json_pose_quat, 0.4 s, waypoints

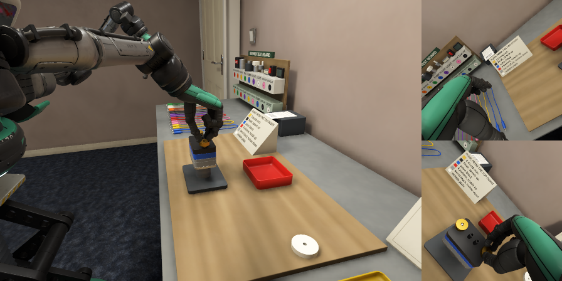R 565 -12 955, 1 -1 -100, 96 29 1, 8, tips 16 34 124, 23 58 125, 6 56 124, -10 40 66, -21 39 60. L 488 326 1068, 0 0 -100, -100 0 0, 96, tips 15 12 123, 21 -106 124, 4 -106 125, -12 -107 122, -28 -104 102. Camera 472 -537 1165, 19 90 -39, 98 -22 -3
{"right": {"position": [0.565, -0.012, 0.955], "rotation": [0.007, 0.595, 0.804, 0.000], "gripper": 0.008, "thumb": [0.016, 0.034, 0.124], "index": [0.023, 0.058, 0.125], "middle": [0.006, 0.056, 0.124], "ring": [-0.010, 0.040, 0.066], "little": [-0.021, 0.039, 0.060]}, "left": {"position": [0.488, 0.326, 1.068], "rotation": [0.001, 0.707, -0.707, 0.000], "gripper": 0.096, "thumb": [0.015, 0.012, 0.123], "index": [0.021, -0.106, 0.124], "middle": [0.004, -0.106, 0.125], "ring": [-0.012, -0.107, 0.122], "little": [-0.028, -0.104, 0.102]}}

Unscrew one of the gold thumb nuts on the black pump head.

{"right": {"position": [0.565, -0.014, 0.950], "rotation": [0.006, 0.225, 0.974, -0.001], "gripper": 0.007, "thumb": [0.014, 0.038, 0.123], "index": [0.024, 0.058, 0.126], "middle": [0.006, 0.060, 0.127]}, "left": {"position": [0.489, 0.325, 1.067]}}
